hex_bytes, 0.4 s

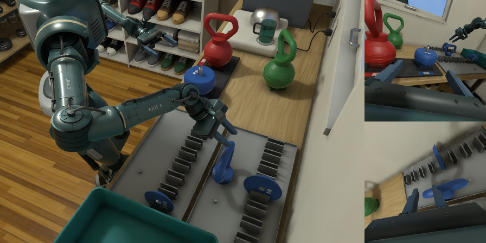R 144 701 600, 65 75 -9, -47 31 -83, 34. L -74 740 1141, 73 11 -67, -67 1 -74, 110. Base. Camera 1712, 0 72 69, 100 0 0

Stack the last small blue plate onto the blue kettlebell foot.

A87A31AA45E66C4581B12800800800800800800000800800800
